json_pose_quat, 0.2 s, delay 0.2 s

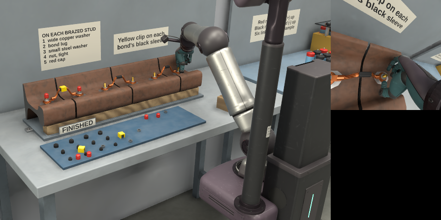R 684 -188 899, 0 0 -100, 87 -49 -1, 20, tips 16 22 106, 17 72 108, 6 43 73, -10 41 65, -21 39 59. Base. Camera -711 1003 1539, 71 -57 -41, -61 -79 4
{"arm": {"position": [0.684, -0.188, 0.899], "rotation": [0.003, -0.864, -0.503, 0.000], "gripper": 0.020, "thumb": [0.016, 0.022, 0.106], "index": [0.017, 0.072, 0.108], "middle": [0.006, 0.043, 0.073], "ring": [-0.010, 0.041, 0.065], "little": [-0.021, 0.039, 0.059]}, "base": [0.000, 0.000, 0.000]}

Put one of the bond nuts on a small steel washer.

{"arm": {"position": [0.682, -0.187, 0.920], "gripper": 0.015, "thumb": [0.017, 0.027, 0.106], "index": [0.017, 0.067, 0.108], "middle": [0.006, 0.044, 0.074], "ring": [-0.010, 0.040, 0.066]}}
